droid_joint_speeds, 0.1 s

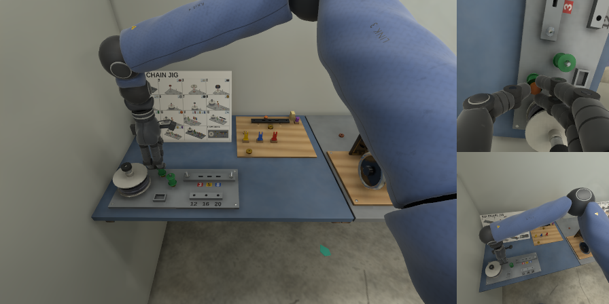R joints 111 2 -109 99 -69 20 7, 663 189 86, -3 0 -100, -100 1 3, 5, tips 0 -15 176, 15 13 178, -15 13 178. Torso joints 554. Base. Head -5 43. Camera 139 -9 596, 73 -7 -68, -9 -100 0

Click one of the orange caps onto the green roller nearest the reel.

[-0.01, 0.00, -0.01, 0.00, 0.01, -0.01, 0.00, 1.00, 0.000, 0.060, -0.030, 0.000, -0.050, -0.020, 0.000, -0.046, -0.020, 0.000, 0.000, 0.000, 0.00, 0.00, 0.00]
